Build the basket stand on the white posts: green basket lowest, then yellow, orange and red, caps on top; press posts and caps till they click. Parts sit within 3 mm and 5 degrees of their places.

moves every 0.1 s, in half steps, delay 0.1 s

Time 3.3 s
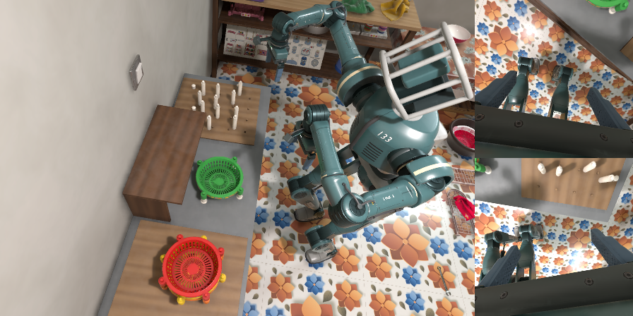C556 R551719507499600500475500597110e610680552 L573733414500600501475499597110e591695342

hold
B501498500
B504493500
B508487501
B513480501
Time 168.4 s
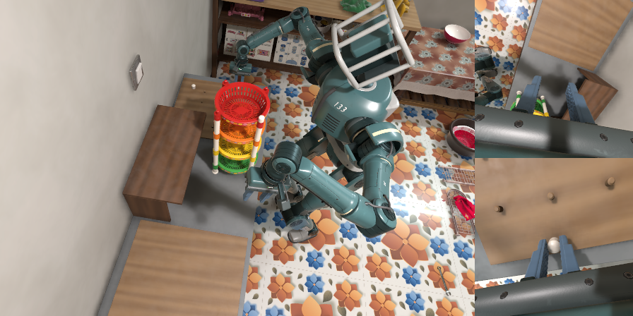C556 R522799566497598480401500512018e588710589 L526703352475597499403475496039e603685332

R495434471
R492420453
R488416437
R487416426
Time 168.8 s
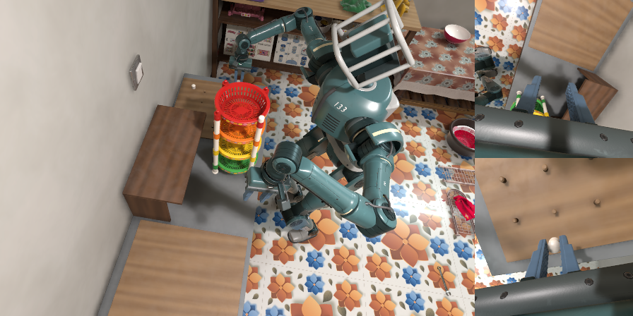C556 R520785560497598480401500512018e591710589 L526703352475597499403475496039e603685332

R485418424
R485416422
R485416422
R487418422
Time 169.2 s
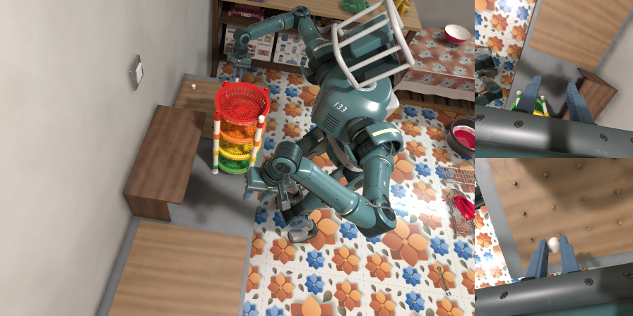C556 R517767543497598480401500512018e586708589 L526703352475597499403475496039e603685332

R485418424500500500500
R485418422
R485418422
R485416422e433466469
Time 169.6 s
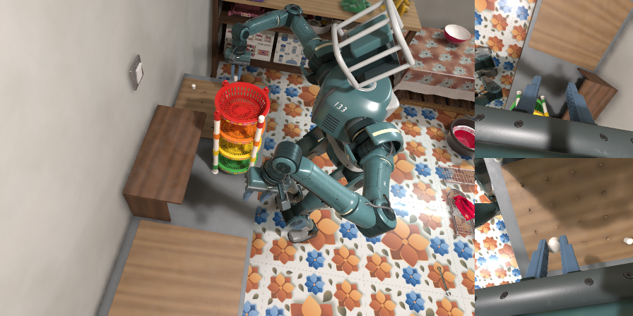C556 R515750527497598480401500512018e576705586 L526703352475597499403475496039e603685332

R485418424500500500500e435458468
R485416424
R485418422
R485416422
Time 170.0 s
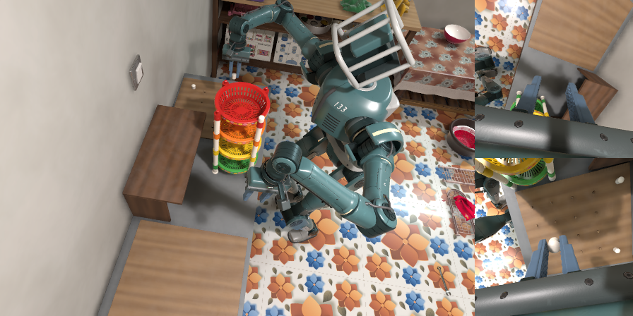C556 R512733511498598480401500512018e562697579 L526703352475597499403475496039e603685332

R485418422500500500500
R485418422e447444441
R485418422e454440435
R485418422
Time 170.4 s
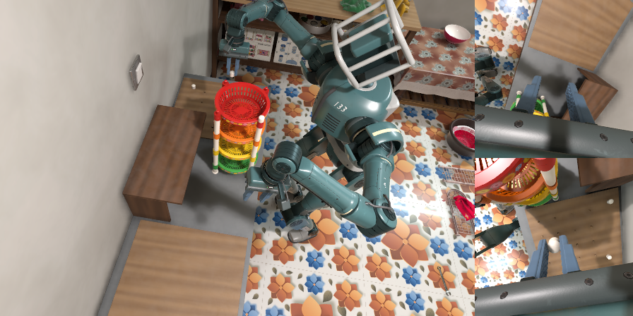C556 R509715495498598480401500512018e549687568 L526703352475597499403475496039e603685332

R486422420
R484426416
R483440408
R480454400e471454405
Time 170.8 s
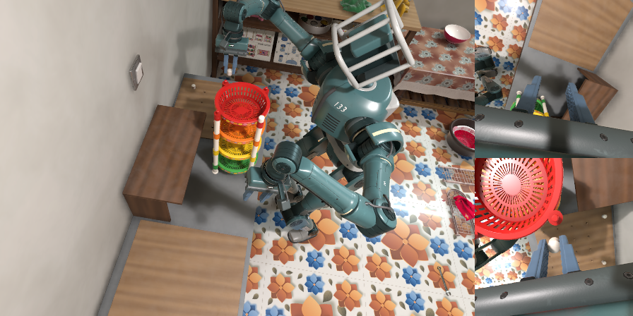C556 R506699478498598479401501512018e541675552 L526703352475597499403475496039e603685332

R480470392500502502500
R478478389
R478484389
R478484389
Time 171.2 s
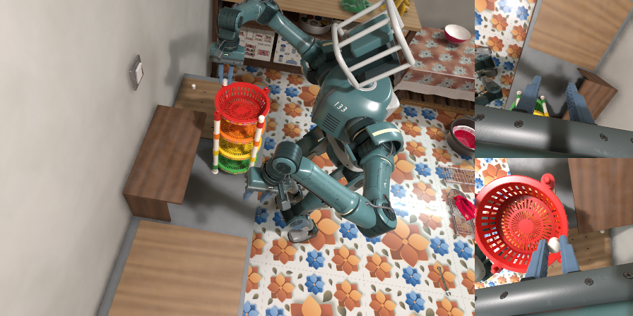C556 R502693455498598480401500513018e535668531 L526703352475597499403475496039e603685332

R482486398e500484392
R486490416
R489500445
R493512467
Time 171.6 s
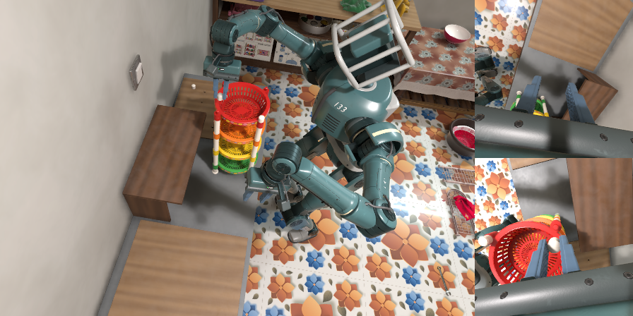C556 R499690436498598480401501513018e534665508 L526703352475597499403475496039e603685332

R495512487
hold
hold
R500500500
R500504500
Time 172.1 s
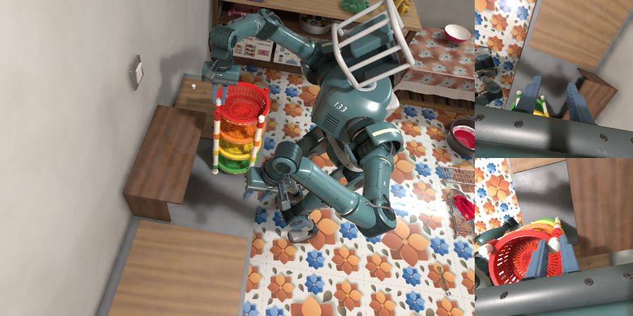C556 R498692433498598479401500513018e534666504 L526703352475597499403475496039e603685332

R498520500
R496538500
R496542502
R498536500
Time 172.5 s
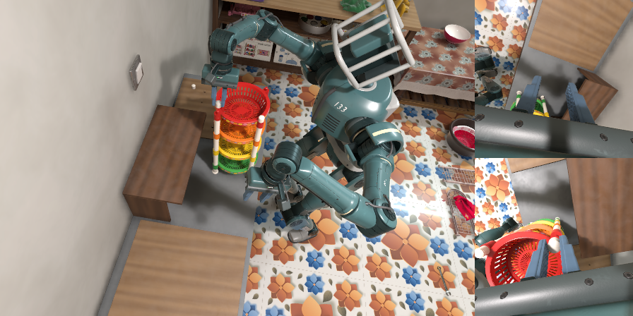C556 R497696433498598480401500513018e533668506 L526703352475597499403475496039e603685332

R500530500
R500528500
R500532500e495506510
R500534500
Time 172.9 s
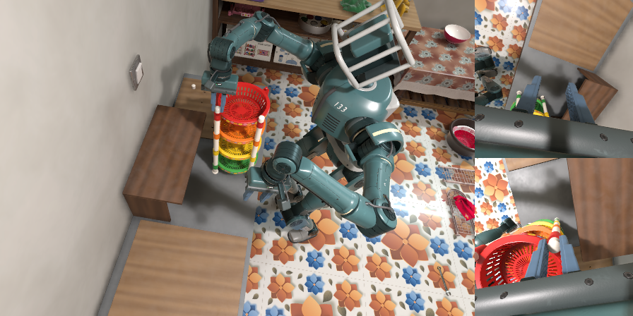C556 R497702433497598480401500513018e531671508 L526703352475597499403475496039e603685332

R500536500
R500548500
R500550500504498496500
R500548500
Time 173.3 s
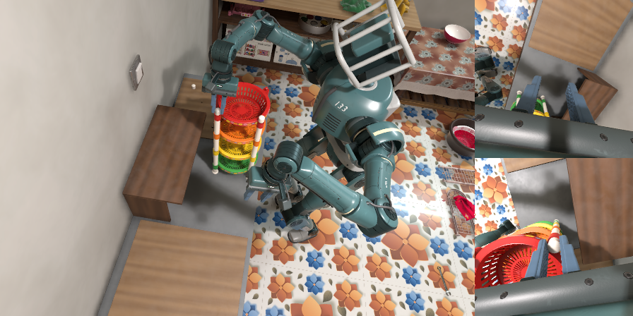C556 R497704433496597477401499513018e531671510 L526703352475597499403475496039e603685332

hold
hold
R500524500
R500504500507500495521
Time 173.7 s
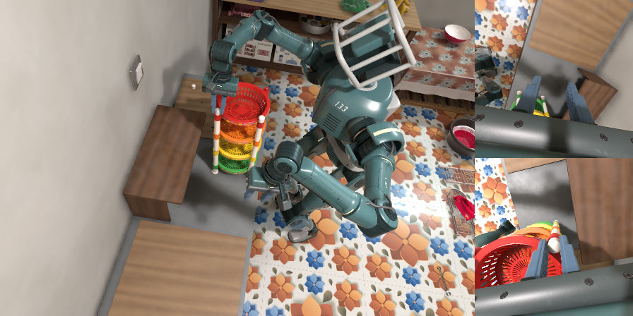C556 R497704433495597477401498513018e531671510 L526703352475597499403475496039e603685332

R500498500
hold
hold
hold
